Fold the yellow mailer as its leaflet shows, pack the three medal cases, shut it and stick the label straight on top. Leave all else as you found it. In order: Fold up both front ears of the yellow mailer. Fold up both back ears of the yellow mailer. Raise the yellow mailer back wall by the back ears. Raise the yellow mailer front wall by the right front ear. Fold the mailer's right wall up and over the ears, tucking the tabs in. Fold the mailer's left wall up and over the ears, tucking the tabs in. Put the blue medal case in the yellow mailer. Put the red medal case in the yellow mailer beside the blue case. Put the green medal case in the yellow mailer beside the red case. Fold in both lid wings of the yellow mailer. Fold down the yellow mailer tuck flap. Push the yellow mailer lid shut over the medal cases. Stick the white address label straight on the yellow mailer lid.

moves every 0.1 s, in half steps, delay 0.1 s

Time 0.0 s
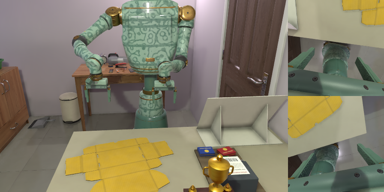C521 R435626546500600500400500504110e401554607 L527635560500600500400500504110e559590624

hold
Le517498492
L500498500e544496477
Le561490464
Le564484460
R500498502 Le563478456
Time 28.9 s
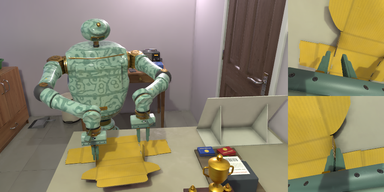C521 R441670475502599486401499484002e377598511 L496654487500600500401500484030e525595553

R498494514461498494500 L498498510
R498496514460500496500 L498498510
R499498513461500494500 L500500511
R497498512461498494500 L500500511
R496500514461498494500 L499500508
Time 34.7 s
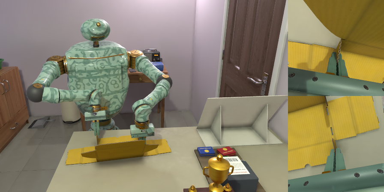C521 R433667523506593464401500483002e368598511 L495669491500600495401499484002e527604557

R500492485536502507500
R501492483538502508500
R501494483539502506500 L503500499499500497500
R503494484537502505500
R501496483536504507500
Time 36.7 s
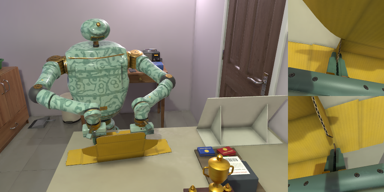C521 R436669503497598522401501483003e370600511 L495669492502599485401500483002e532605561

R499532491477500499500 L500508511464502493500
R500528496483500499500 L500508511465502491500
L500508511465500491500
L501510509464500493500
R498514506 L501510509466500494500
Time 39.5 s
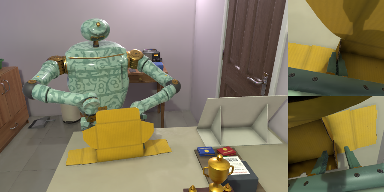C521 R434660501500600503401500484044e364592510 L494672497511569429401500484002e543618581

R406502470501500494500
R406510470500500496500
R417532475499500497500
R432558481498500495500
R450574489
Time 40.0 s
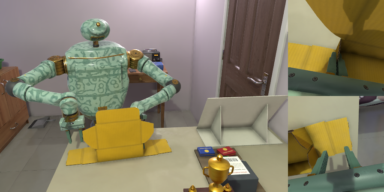C521 R412660495504600502401505484044e341593515 L494672497511569429401500484002e543618581

R467574495499502497500
R485562495
R496548498
R502528501
hold
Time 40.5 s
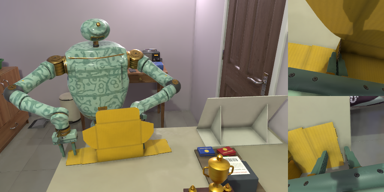C521 R403678493507600502401507484044e336602519 L494672497511569429401500484002e543618581

R500506500
hold
hold
R509504495501496498500
R517500492501492498500
R522500490501492498500
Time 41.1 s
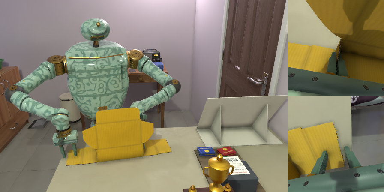C521 R404678493506600502402506483045e336603519 L494672497511569429401500484002e543618581

R519498497
R513492501500498496500
R506482501499500491500
R508472501502500486500
R513464501504500480500
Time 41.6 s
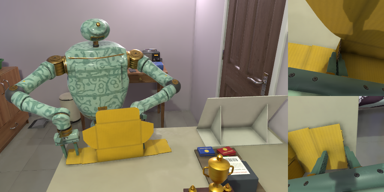C521 R407677492509600502402509480045e338603518 L494672497511569429401500484002e543618581

R516460503506500476500
R522458505506500476500
R530458506506500476500
R535460509505500478500
R539468510503500484500
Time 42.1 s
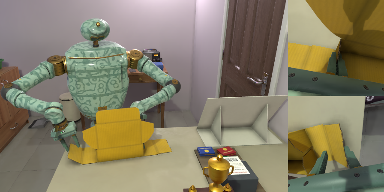C521 R410666492527596506406527481045e331601521 L494672497512569429401500484002e543618581

R541476511
R524482506
R493488501503498499460
R456498492503500499460
R427512483501500498460
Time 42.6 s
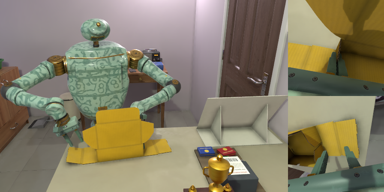C521 R415660494533594507408534481044e332599520 L494672497512569429401500484002e543618581

R422532484500500496500
R432546486501500494500
R458536491502500496480
R485514495
R498502499
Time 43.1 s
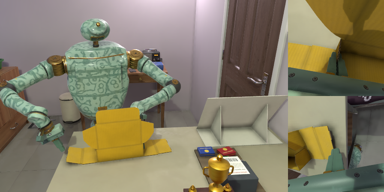C521 R397668490537593508409537482000e321601528 L494672497512569429401500484002e543618581

hold
hold
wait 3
R503500497
hold
hold
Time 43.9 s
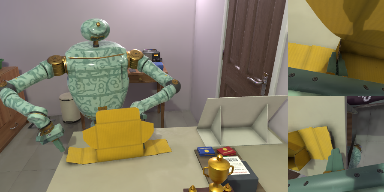C521 R397668490536593508409537482000e321601528 L494672497512569429401500484002e543618581

hold
R501528498501500492500
R504552500503500484500
R518542503505500478500
R533518505505500474500
R543502507506500472500
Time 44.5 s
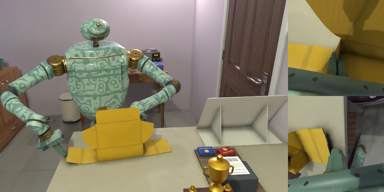C521 R399675490546588510413547482000e321606530 L494672497512569429401500484002e543618581

R546496509505500474500
R546494509504500480500
R542492509503500488500
R540484509
R544474510498502499516
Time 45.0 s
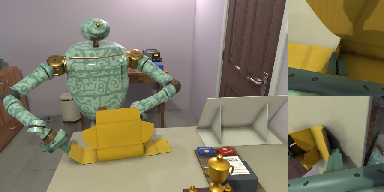C521 R409674492562577513424564485000e323611530 L494672497512569429401500484002e543618581

R552460511490510498500
R559448510479518493540
R540460502473522491531
R526476496472524488523
R532486496476524485500
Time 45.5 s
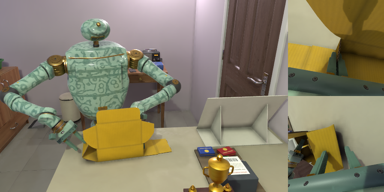C521 R419664494565576499424564485046e322608530 L494672497511569428401499484002e544618581

R546486498477522482500
R553490499480522481500
R555494500481522479494
R552498501482520486500
R550500500485518495494
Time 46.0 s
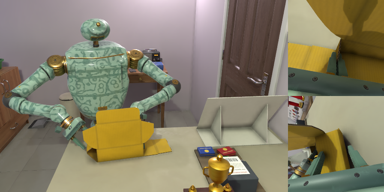C521 R430660493572562469432572487062e323618534 L494672497512568428401500484002e544618581

R542504499487510510500
R534512497490504522500e552514477
R525516498493500532500
R514518497492500538496
R507520499493500541500
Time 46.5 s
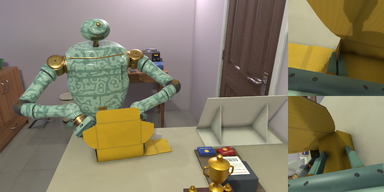C521 R441660494565561454427567485052e336626531 L494672497512568428401500484002e543618581

R504522500493500541492
R501520498495500533500
R503518499496498524500
R501518498498498521500
R499518497497498523490
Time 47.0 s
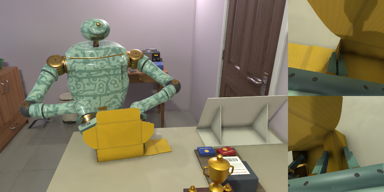C521 R442664494542576449409538482041e347626526 L494672497512568428401500484002e543618581

R494520498494500528489
R494522498494500534490
R491522496494500539490e548494486
R491520496495498537486
R490520493496498524500
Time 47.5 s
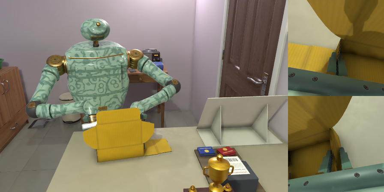C521 R440667494523581445403515481021e357626523 L495672497512568428401500483002e543618581

R487526494
R489532495503500503500
R491534496
R492534494
R493530495
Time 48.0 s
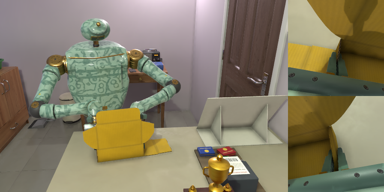C521 R439670494513581443402501480010e360626523 L495672497512568428401500483002e543618581

R493526495
R493524497
R493524497
R493528497
R493528495
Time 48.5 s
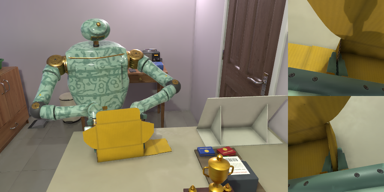C521 R439673493512582443402501480010e360627524 L494672497512568428401500484002e543618581

R493532495
R493534495
R493534495
hold
hold
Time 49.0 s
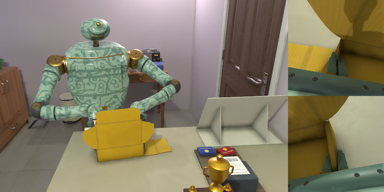C521 R439675494511583445402500480010e360627524 L494672497512568428401500484002e543618581

R494530493
hold
hold
R494534493
R494536493
R494538493
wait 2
L502504496500500500500
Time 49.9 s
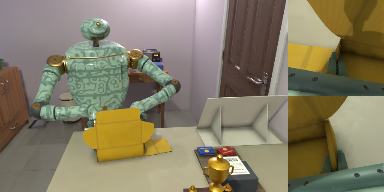C521 R439675494511584446402500480009e361628524 L494672497512568428401500484002e543618581

hold
hold
hold
L502502496500500500500
hold
hold
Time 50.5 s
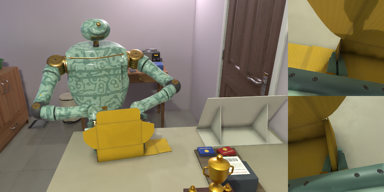C521 R439676494511584447402500480009e360628524 L495671497512569429401500484002e543618581

hold
hold
L500502496500500500516
R495536491
hold
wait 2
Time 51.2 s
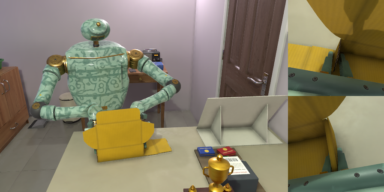C521 R439676494511584447402501480009e360627524 L495671497512569429401500484018e543618581

hold
R496528489
R496522489
R496520489
L501502498
hold
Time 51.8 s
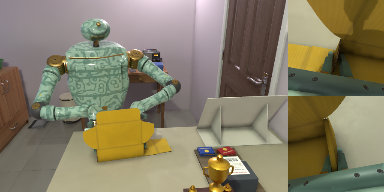C521 R439676494511585448402500480010e360628524 L495671497512569429401500484018e543618581

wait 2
L499502502
L494490519500498500500
L490478539506496501500
L488470543516494503500
L490466537526496505500
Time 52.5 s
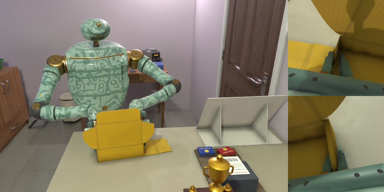C521 R439675494511584447402501480009e360628524 L493669502512570430402500482018e544618582

L494466528532498507500
L501472522534498506526
L518480519534500508500
L539486517533500510500
L568494514533500510500
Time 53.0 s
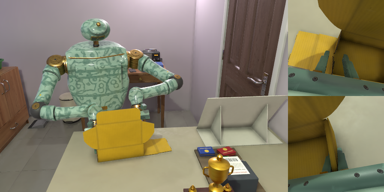C521 R439675494512584447402501479009e360627524 L494660510509587451402500481044e547610580

L587502511530500511500
L596510511528502510500
L594518510528502510500
L576542511530500511500
L556568511528500510500
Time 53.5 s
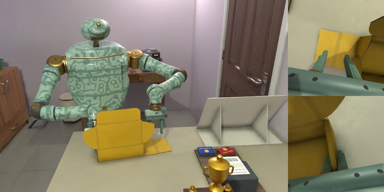C521 R439675494512584447402501479009e360627524 L516661514500597477402496481044e554603588

L538578508523500508500
L523574503517502505500
L509560499
L501546498
L501534498
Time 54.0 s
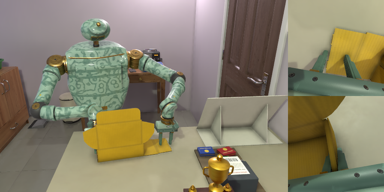C521 R439675494512584447402501480009e360627524 L525678516493600496402493481044e551609585

hold
R495522491 L500534500
hold
hold
L497530497
L492528494500502504500
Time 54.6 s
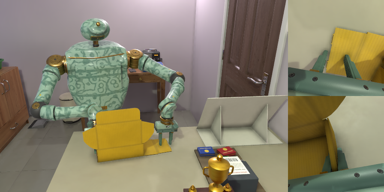C521 R439675494512584447402501480009e361627524 L525678516496600496402495481044e550609585

L485528494
L481526494
L479518493497502507500
L479506493496502514500
L476492494493502521500
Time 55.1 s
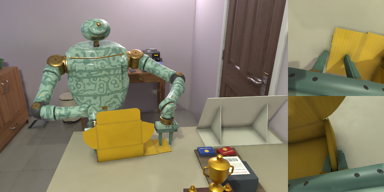C521 R439675494511584447402501480009e360628524 L525678516494600497402494481046e550609584

L479478493492502525500
L476462494493502527500
L470458494494502528500
L460460492495502526500
L454464491494502524500
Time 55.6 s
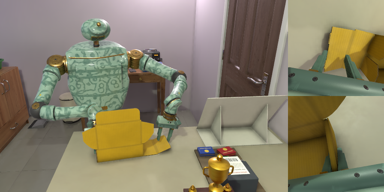C521 R438675494511584447402500480010e360627524 L522671515477597493404476483046e553607588

L446472490
L443482491
L466492494500500509500
L499504502500500509460
L542516509499500506460
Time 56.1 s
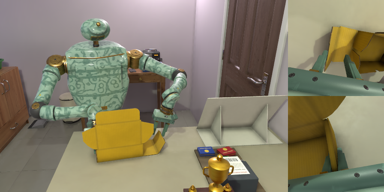C521 R438675494511584447402500480009e360627524 L515662514470595491406469484045e553605588

L571524513500500504460
L575540513499500506489
L565546511499500508500
L539532506
L515512500499500502500
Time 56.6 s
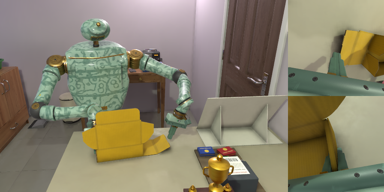C521 R438675494511584447402500480009e360627524 L532671517464593491409463484000e555607593

hold
L499502497
hold
hold
Le503494499
L500504496
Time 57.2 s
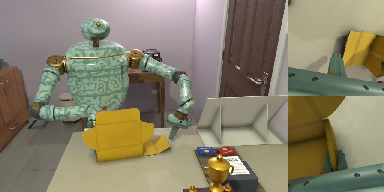C521 R438675494511584447402500480009e360627524 L532671517464593491409462484000e555607594

hold
hold
hold
L503516499501500507500
L501526498504500517500
L485524494501500522500
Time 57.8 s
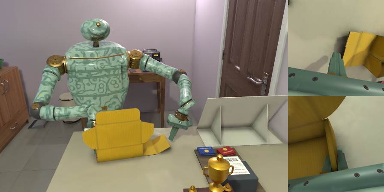C521 R438675494511584447402500480009e360628524 L532671517463592491409462484000e555608593

L467512490496500524500
L458504491495498526500
L456498490495500526500
L459496489496500520500
L461492490498500514500
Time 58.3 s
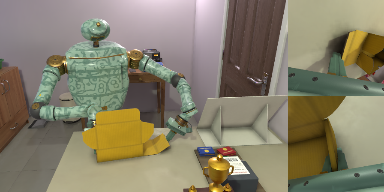C521 R438675494511584447402500480009e360628524 L524675515442581489421441485000e552613591

L461482490
L458476491499500502516
L451462487488490497500
L442448484477482497532
L467460486473478497500
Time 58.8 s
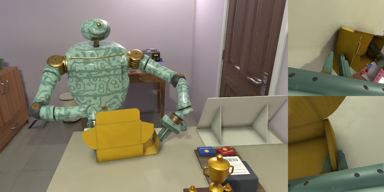C521 R438675494511584447402500480010e360628524 L514668513438577483424436486016e553612593

L479478484471476501518
L473488482472478505500
L460488481473478508500
L452492479474478510500
L452496479476478511494
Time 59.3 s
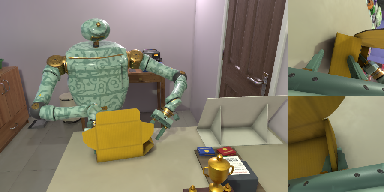C521 R438675494511584447402500479009e360628524 L505661509445568452428432486063e556612604

L452498479479480508500
L454500480485484500489
L460506483494492489500
L467512486501498477500
L479516489505500467500
